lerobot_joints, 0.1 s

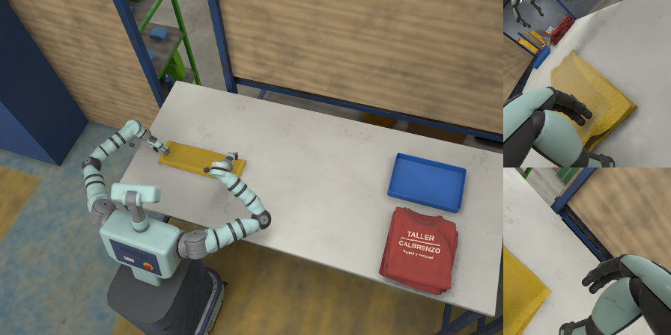R joints 69 61 -18 123 100 -129 99, 540 -219 1031, 17 0 -99, 99 1 17, 52, tips 13 7 104, 18 71 105, 3 72 105. L joints 73 64 -52 75 148 -87 -46, 583 232 863, 0 -13 -99, 0 99 -13, 53, tips 12 -7 105, 18 -72 105, 3 -72 105. Torso joints 156. Base. Camera -403 -859 2877, 44 25 -86, 35 -93 -9
{"right_j1.pos": 68.9, "right_j2.pos": 60.7, "right_j3.pos": -18.0, "right_j4.pos": 123.1, "right_j5.pos": 99.9, "right_j6.pos": -129.2, "right_j7.pos": 99.4, "right_grip.pos": 64, "right_thumb_x.pos": 12.7, "right_thumb_y.pos": 7.1, "right_thumb_z.pos": 104.3, "right_index_x.pos": 18.2, "right_index_y.pos": 71.4, "right_index_z.pos": 105.0, "right_middle_x.pos": 3.2, "right_middle_y.pos": 71.6, "right_middle_z.pos": 105.0, "left_j1.pos": 72.7, "left_j2.pos": 63.7, "left_j3.pos": -52.0, "left_j4.pos": 74.8, "left_j5.pos": 148.1, "left_j6.pos": -87.1, "left_j7.pos": -45.6, "left_grip.pos": 65, "left_thumb_x.pos": 12.1, "left_thumb_y.pos": -6.9, "left_thumb_z.pos": 104.6, "left_index_x.pos": 17.8, "left_index_y.pos": -72.1, "left_index_z.pos": 105.5, "left_middle_x.pos": 3.4, "left_middle_y.pos": -72.1, "left_middle_z.pos": 105.2, "t1.pos": 156.0, "forward.pos": 0.0, "left.pos": 0.0, "turn_left.pos": 0.0}

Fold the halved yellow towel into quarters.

{"right_j1.pos": 68.9, "right_j2.pos": 60.7, "right_j3.pos": -18.0, "right_j4.pos": 123.0, "right_j5.pos": 99.8, "right_j6.pos": -129.2, "right_j7.pos": 99.3, "right_grip.pos": 65, "right_thumb_x.pos": 12.7, "right_thumb_y.pos": 7.4, "right_thumb_z.pos": 104.2, "right_index_x.pos": 18.1, "right_index_y.pos": 70.9, "right_index_z.pos": 105.0, "right_middle_x.pos": 3.2, "right_middle_y.pos": 71.9, "right_middle_z.pos": 105.1, "left_j1.pos": 71.3, "left_j2.pos": 64.4, "left_j3.pos": -51.8, "left_j4.pos": 77.8, "left_j5.pos": 146.4, "left_j6.pos": -85.0, "left_j7.pos": -45.3, "left_grip.pos": 66, "left_thumb_x.pos": 12.2, "left_thumb_y.pos": -6.6, "left_thumb_z.pos": 104.6, "left_index_x.pos": 17.7, "left_index_y.pos": -72.3, "left_index_z.pos": 105.5, "left_middle_x.pos": 3.4, "left_middle_y.pos": -72.4, "left_middle_z.pos": 105.2, "t1.pos": 156.0, "forward.pos": 0.0, "left.pos": 0.1, "turn_left.pos": 0.0}
